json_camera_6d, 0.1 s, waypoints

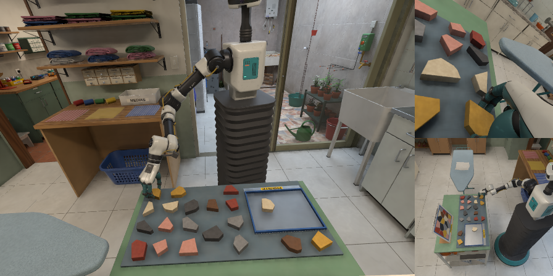R -244 249 885, 6 87 49, -40 47 -78, 43, tips 15 17 125, 24 75 125, 7 75 125, -10 40 65, -21 39 59. Base. Camera 674, -6 -87 -49
{"arm": {"position": [-0.244, 0.249, 0.885], "rotation": [0.915, 0.150, -0.375, -0.399, 0.475, -0.784], "gripper": 0.043, "thumb": [0.015, 0.017, 0.125], "index": [0.024, 0.075, 0.125], "middle": [0.007, 0.075, 0.125], "ring": [-0.010, 0.040, 0.065], "little": [-0.021, 0.039, 0.059]}, "base": [0.000, 0.000, 0.000]}

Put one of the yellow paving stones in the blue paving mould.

{"arm": {"position": [-0.244, 0.241, 0.881], "rotation": [0.918, 0.141, -0.370, -0.390, 0.474, -0.789], "gripper": 0.028, "thumb": [0.016, 0.030, 0.123], "index": [0.023, 0.066, 0.124], "middle": [0.006, 0.067, 0.124], "ring": [-0.010, 0.040, 0.061], "little": [-0.020, 0.040, 0.055]}, "base": [0.000, 0.000, 0.000]}
